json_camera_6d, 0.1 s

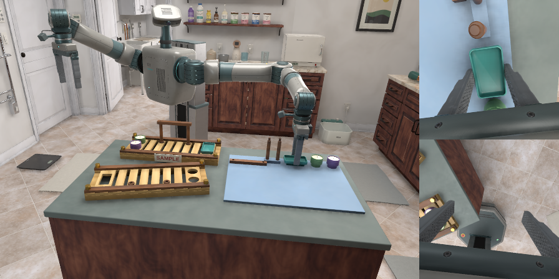R -603 -246 1312, -2 91 41, -75 -28 59, 128. L 372 83 1314, -2 91 40, 12 -40 91, 55. Base. Camera 636, 2 -91 -40
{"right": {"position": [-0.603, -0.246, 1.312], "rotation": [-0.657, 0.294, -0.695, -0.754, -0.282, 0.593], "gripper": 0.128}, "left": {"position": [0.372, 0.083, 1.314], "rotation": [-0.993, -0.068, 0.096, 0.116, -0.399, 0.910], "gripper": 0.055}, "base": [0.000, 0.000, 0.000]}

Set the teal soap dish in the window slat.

{"right": {"position": [-0.602, -0.246, 1.312], "rotation": [-0.657, 0.293, -0.695, -0.754, -0.283, 0.593], "gripper": 0.128}, "left": {"position": [0.372, 0.072, 1.309], "rotation": [-0.993, -0.068, 0.097, 0.116, -0.399, 0.909], "gripper": 0.044}, "base": [0.000, 0.000, 0.000]}
